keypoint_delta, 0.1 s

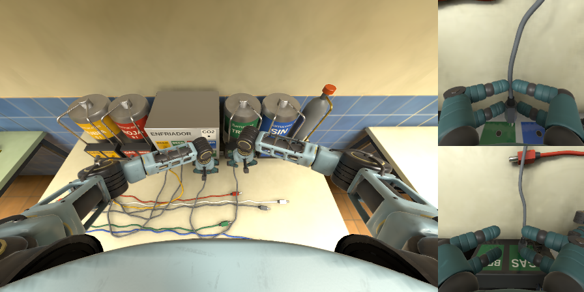R 103 634 322, 0 100 5, -100 0 -4, 27, tips 19 -22 109, 19 21 109, -19 21 109, -19 -22 109. L -64 688 311, 0 100 4, -100 0 -2, 2, tips 19 8 110, 19 -10 109, -19 -15 108, -19 15 108. Base. Head 0 56. Camera 716, 0 83 56, 100 0 0

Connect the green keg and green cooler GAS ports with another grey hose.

R536477470497499497506499498t500500500i500500500m500500500r500499500 L519499500504501500495501500t500493495i500510494m500509495r500491495 B500500500
